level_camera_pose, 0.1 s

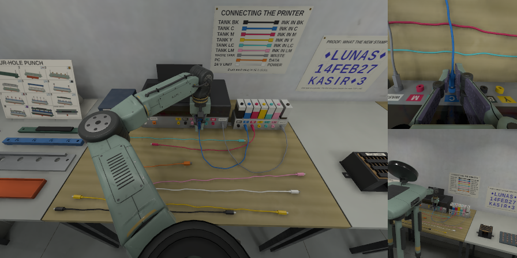R 26 513 531, 0 100 -1, -100 0 0, 11. Base. Head 0 45. Camera 570, 0 71 71, 100 0 0
R506628383500600499400500500011 B500500500 E500500

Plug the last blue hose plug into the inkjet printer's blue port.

R506628385500600500400500500000
